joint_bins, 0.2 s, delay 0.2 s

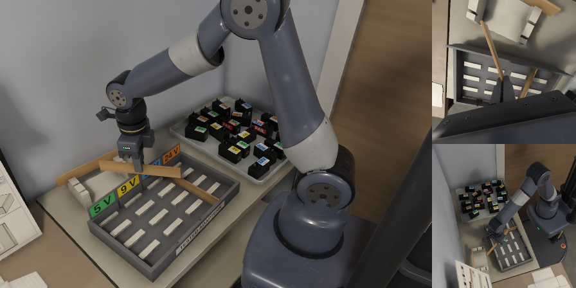R joints -9 34 89 0 57 -13, 500 65 138, 0 0 -100, 37 -93 0, 3. Torso joints 499. Base. Camera 52 535 705, 35 -71 -62, -89 -46 3

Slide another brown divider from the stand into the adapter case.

126 118 152 127 113 171 0 128 128 128 128
